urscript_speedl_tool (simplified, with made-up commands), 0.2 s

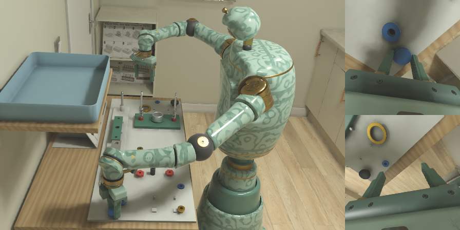R -92 821 1812, 1 100 1, -88 0 47, 84. L -137 935 958, 1 100 0, 54 0 -84, 40. Base. Camera 964, 3 50 87, 100 -7 0

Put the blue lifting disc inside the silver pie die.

right: speedl(in_tool([0.000, 0.000, 0.000, 0.00, 0.00, 0.00]), a=5)
right: rq_move(60)
left: speedl(in_tool([0.031, -0.030, -0.085, 0.00, 0.00, 0.00]), a=5)
left: rq_move(182)
set_base([0.000, 0.000, 0.00])
